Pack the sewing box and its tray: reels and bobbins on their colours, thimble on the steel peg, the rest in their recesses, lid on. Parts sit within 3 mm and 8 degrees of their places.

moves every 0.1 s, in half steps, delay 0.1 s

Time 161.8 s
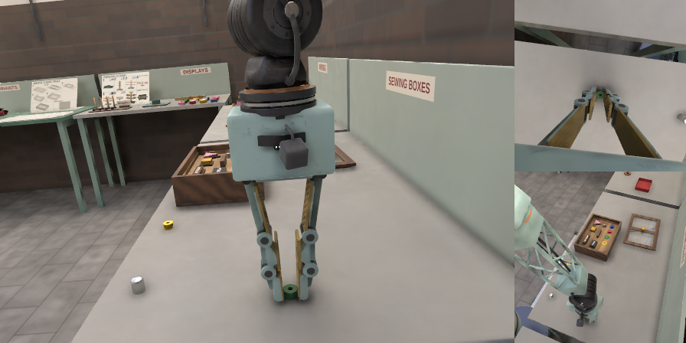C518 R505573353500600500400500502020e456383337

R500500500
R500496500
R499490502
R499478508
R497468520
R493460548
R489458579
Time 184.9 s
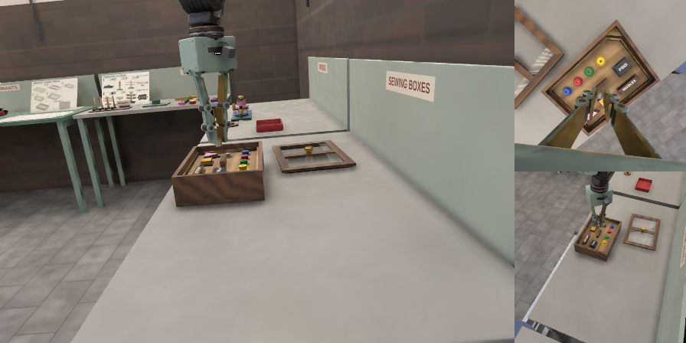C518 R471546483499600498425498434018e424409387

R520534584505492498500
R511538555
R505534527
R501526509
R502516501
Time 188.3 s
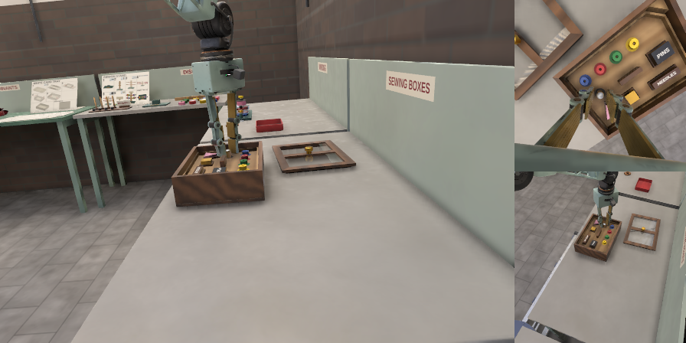C518 R474560498500600500428500431033e428427400

R500470500
R500458500
R500458500
R500468500
R500484500
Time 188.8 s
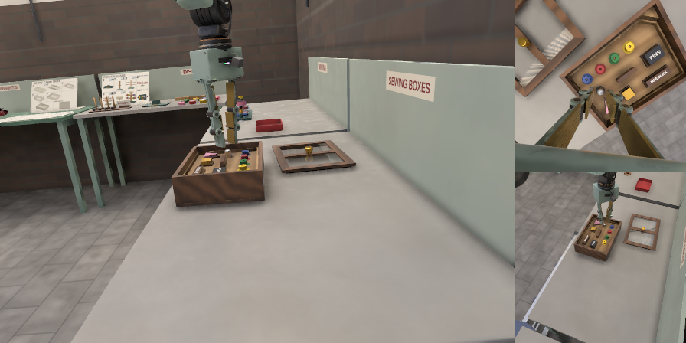C518 R474551498500600500428500431033e427424398

hold
hold
R500500500
hold
B504500500
B514500500
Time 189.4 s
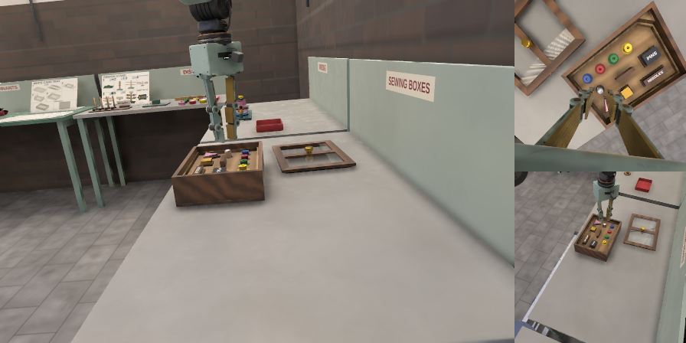C518 R474549498500600500428500430033e427423398

B529500500
B543500500
B553500500
B558500499
B557500499
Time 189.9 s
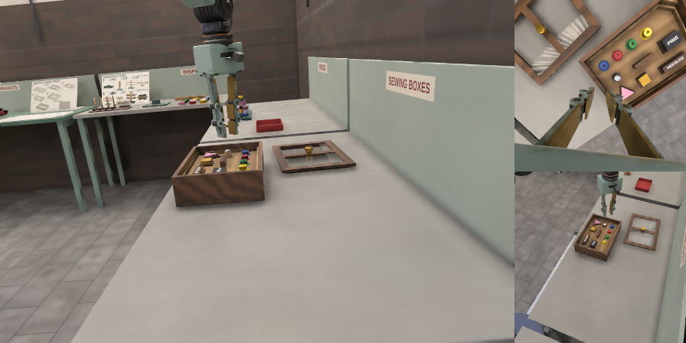C518 R474549517500600500428500431033e427423413

B552500499
B542500500
B528500500
B513500500
hold
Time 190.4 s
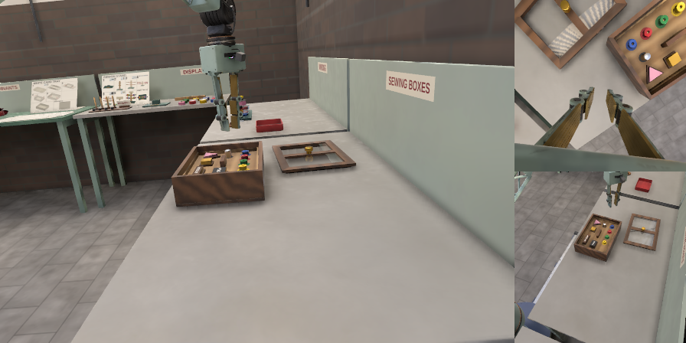C518 R474549539500600499428499431033e427424438

hold
hold
hold
hold
R504500500500500500511
R510502497
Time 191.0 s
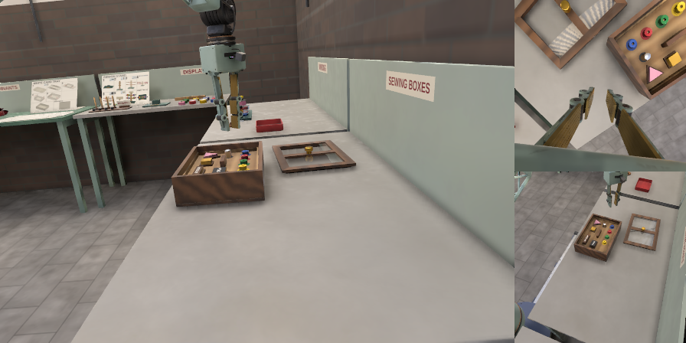C518 R474549538500600500428500431033e427423438

R524504492
R541504488
R570506479
R592510472
R608512468
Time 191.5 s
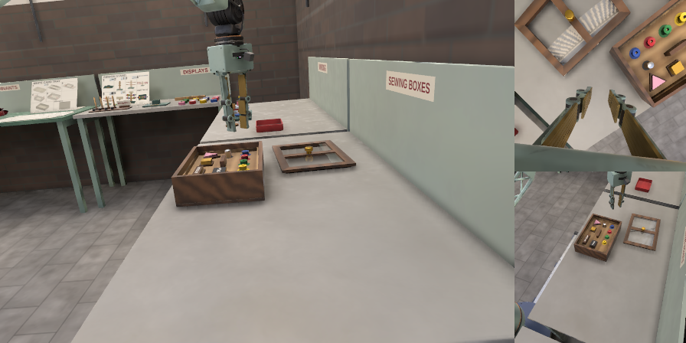C518 R482550536500600500428500431044e432425437

R611512467
R613512467
R615516466
R615518466
R611520467
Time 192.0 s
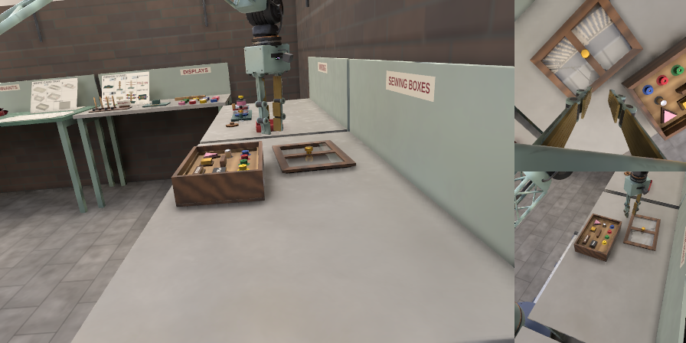C518 R511553528499600500428499431044e449435435

R600526471
R584530476
R556532482
R529528492
R510520497
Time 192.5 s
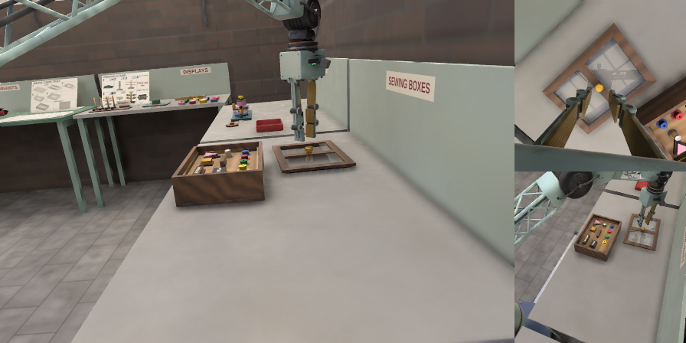C518 R534559521498600500428499431044e463448432

R504510500
R500504500
hold
hold
hold
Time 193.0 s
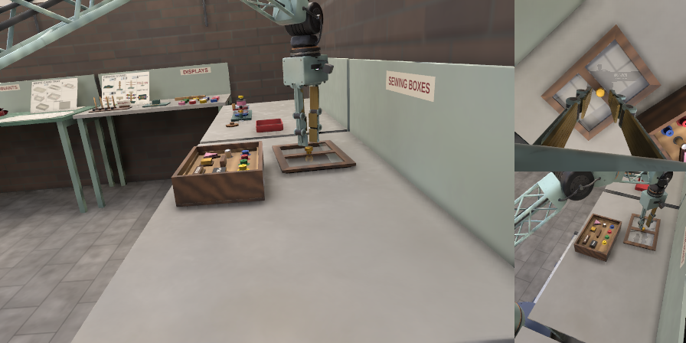C518 R536563521500600500428500431044e464449433

R500508500
R499518502
R497530501
R498532499
R500524500
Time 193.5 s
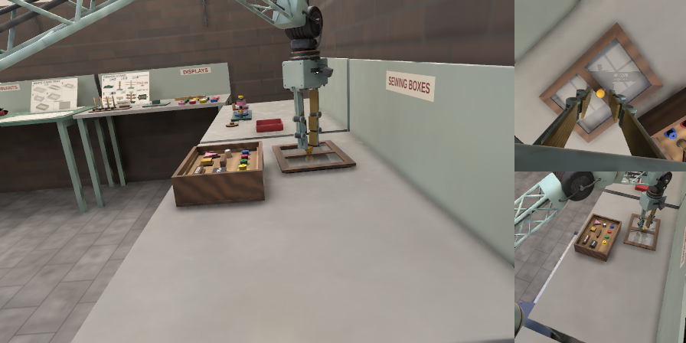C518 R535566521500600500428500431044e464450433

R502512501
R500504500
hold
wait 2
R500500500500500500460
R500500500500500500460
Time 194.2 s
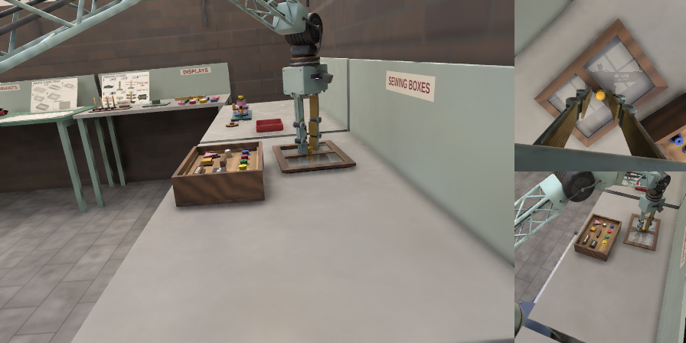C518 R535569521500600500428500431044e464451434

R500500500500500500460
R500500500500500500460
R500500500500500500469
hold
hold
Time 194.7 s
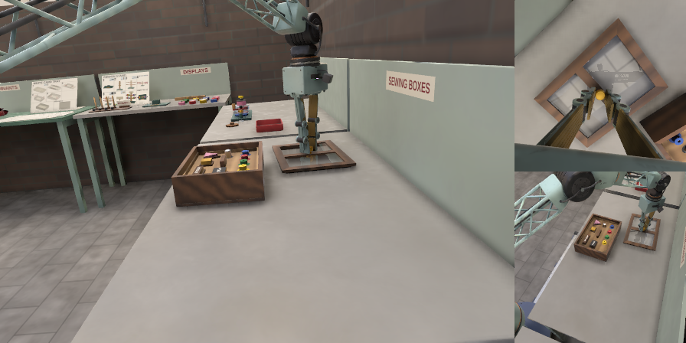C518 R535569521500600500428500431025e464451434

R500496500
R500490500
R500474500
R498456499
R491430495
R483408489500502500500
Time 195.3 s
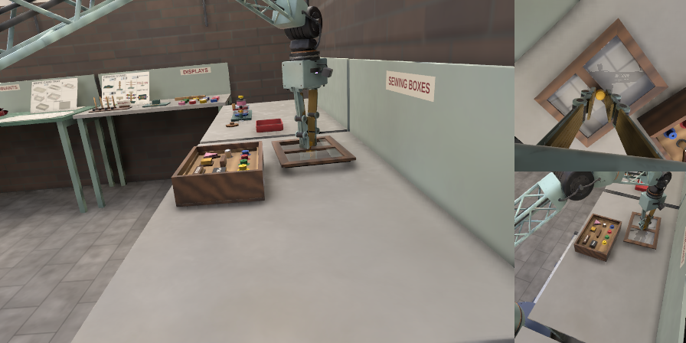C518 R535564521500600500428500431025e463449433

R464400476
R446408463500502500500
R426428451499502502500
R417444443497504501500
R409468440
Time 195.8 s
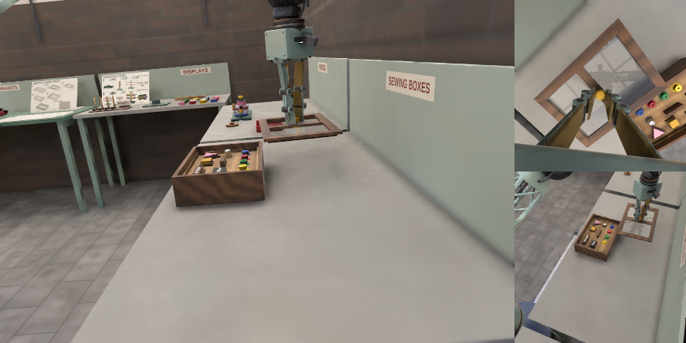C518 R523542512501600502427502432025e454426424

R404482436497502503500
R404494436
R403498434496502505500
R402500436496504505500
R404502436
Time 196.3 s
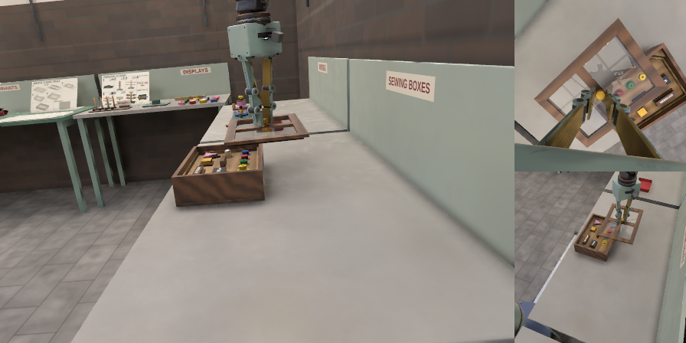C518 R499540496502600502425503434025e438402411

R405506434497502503500
R406510437497502503500
R418518446
R433524456496502505500
R459528472
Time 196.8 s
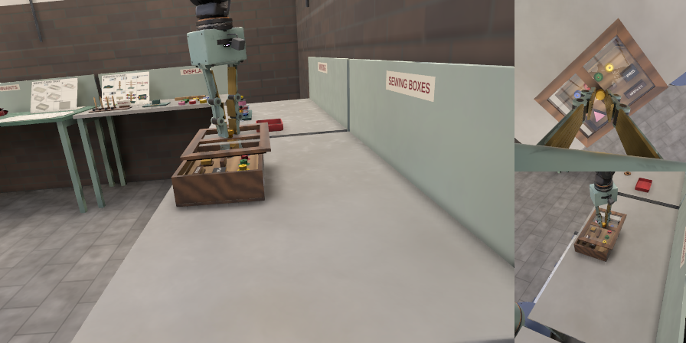C518 R476543480502600502424503436025e424387400

R481524489
R494518498
R500510500
R500502500
R500500500
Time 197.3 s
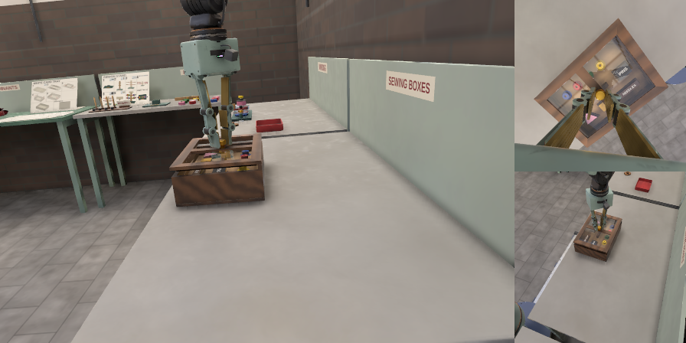C518 R472548477500600500423500436025e423387401

hold
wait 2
R500500500
R500504500
R500508500
R500508500
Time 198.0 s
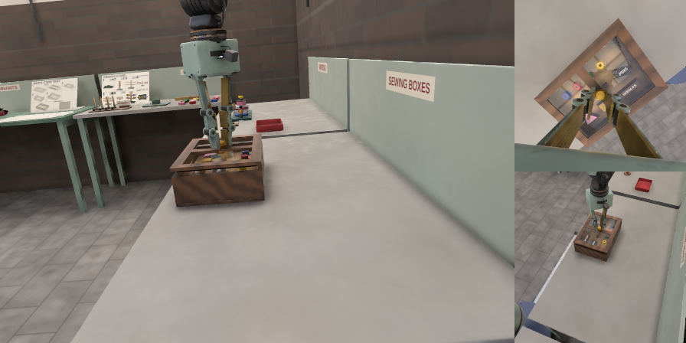C518 R472548477500600500423500436025e423388401

R500508500
R500508500
R500508500
R500508500
hold
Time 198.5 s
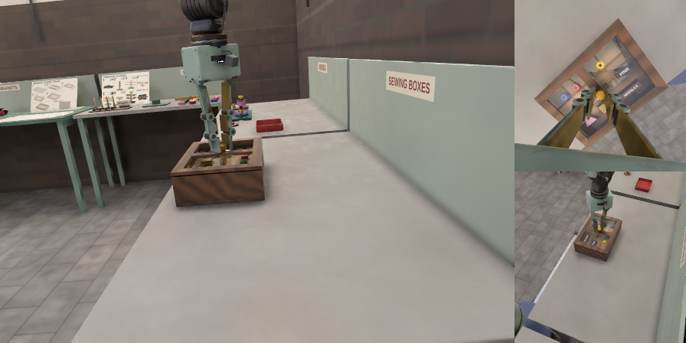C518 R472551477500600500423500436025e424389402

R500502500
hold
hold
R500498500
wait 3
R500500500500500500515
hold
hold
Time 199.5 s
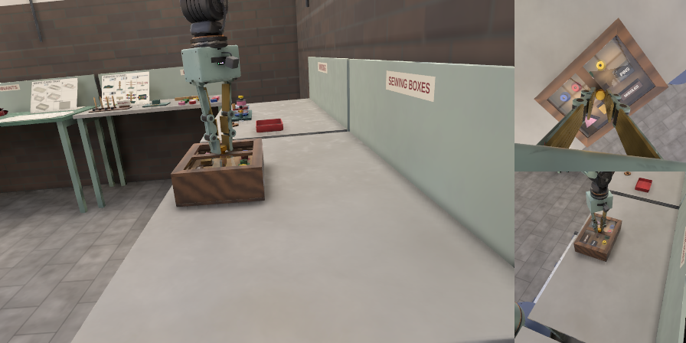C518 R472552477500600500423500436029e424389402

hold
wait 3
R500496500
R500490500
R500478500
R500460500
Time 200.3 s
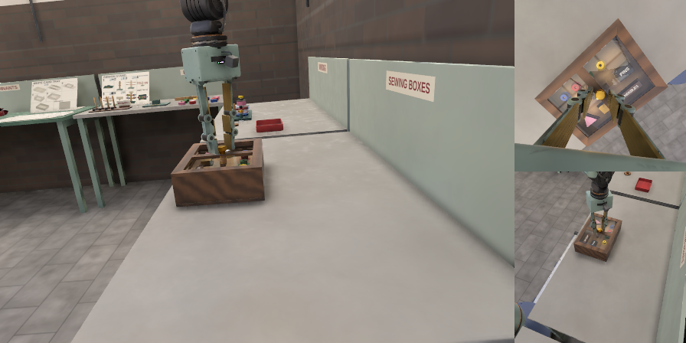C518 R472551477500600500423500436040e424389402

R500438500
R498420499
R500412500
R500422500
R502440501
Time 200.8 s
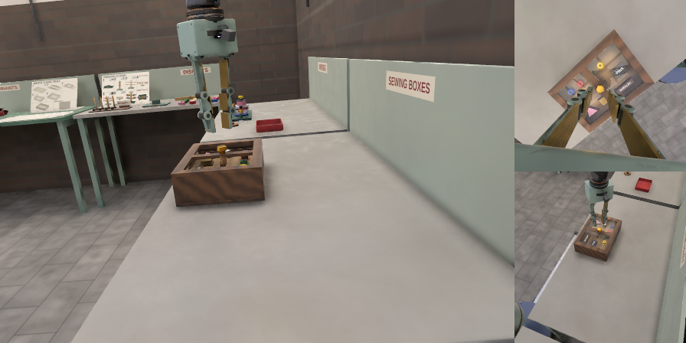C518 R472533477500600501423501436040e418381393

R500458500
R500476500
R500488500
hold
R500500500
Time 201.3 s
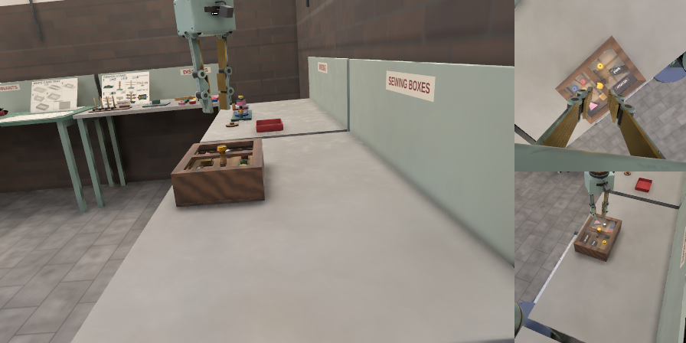C518 R472524477500600500423500436040e417380391

hold
hold
hold
hold
hold
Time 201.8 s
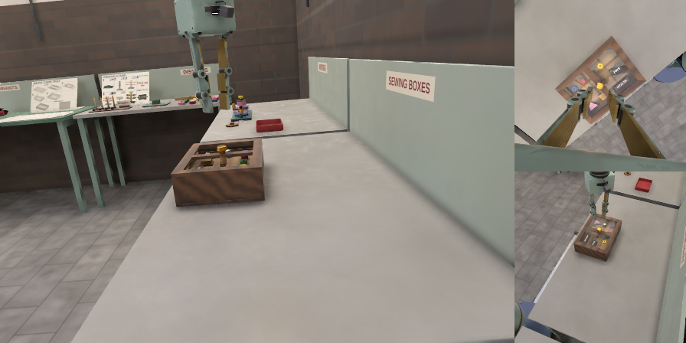C518 R472524477500600500423500436040e417380391

hold
hold
hold
hold
hold
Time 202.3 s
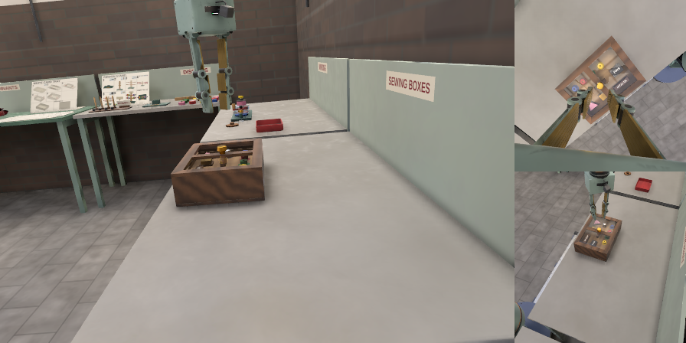C518 R472524477500600500423500436040e417380391

done
